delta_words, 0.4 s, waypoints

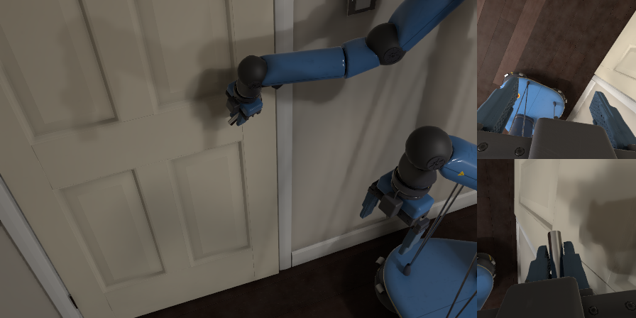R -65 977 1096, -22 92 33, -54 -39 74, 20. L 235 876 628, -19 98 -2, -59 -10 80, 94. Camera 1942, -5 72 69, 100 7 0

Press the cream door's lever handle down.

R right 1 up 21 near 123 tipnear 4 cw 10 tipleft 18 close 20 L right 1 near 2 tipaway 0
